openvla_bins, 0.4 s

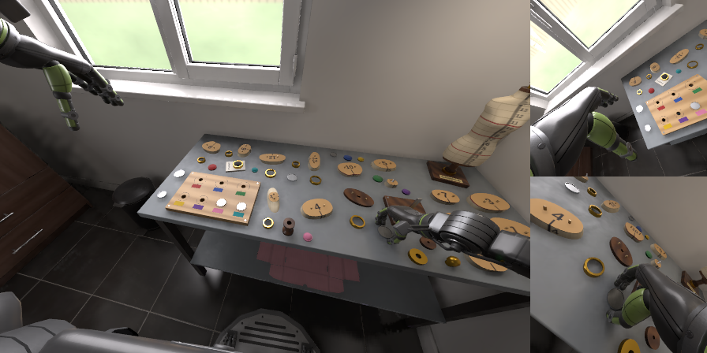R 379 172 556, -1 71 70, 3 -70 71, 49, tips 15 15 124, 24 78 125, 6 79 125, -10 40 66, -21 39 59. L -363 -141 382, 0 71 70, -13 70 -71, 96, tips 15 12 123, 21 -106 124, 4 -106 125, -13 -107 122, -28 -104 102. Base. Head 7 45. Camera 529, 0 -71 -70

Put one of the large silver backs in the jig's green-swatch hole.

128 129 128 128 128 128 105 128 132 128 128 124 128 128 124 128 128 128 128 128 128 128 128 128 128 128 128 128 255 128 128 128 128 128 128 128 128 128 128 128 128 128 128 128 128 128 128 128 128
